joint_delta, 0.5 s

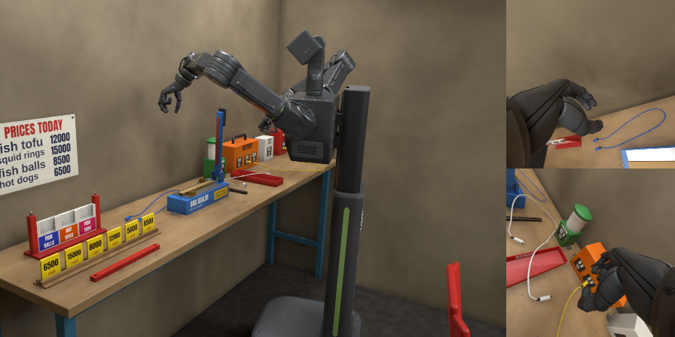R joints 28 135 -59 130 137 -16 -33, 319 -447 211, 0 0 -100, 98 18 0, 17, tips 14 19 90, 14 60 91, 5 37 62, -8 34 55, -18 33 50. L joints 129 28 -113 92 90 -71 68, 581 97 372, -1 -1 -100, -100 -10 1, 26, tips 13 -20 104, 20 -58 106, 5 -59 105, -8 -34 56, -18 -33 50. Torso joints 679. Base. Camera -172 1724 627, 24 -94 -26, -97 -26 4

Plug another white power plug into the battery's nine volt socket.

R509498492498501496494501t500499500i501500500m500500500r500500500l500500499 L502497501502500498504501t500501500m500500500r500500501l500500500 B492477489
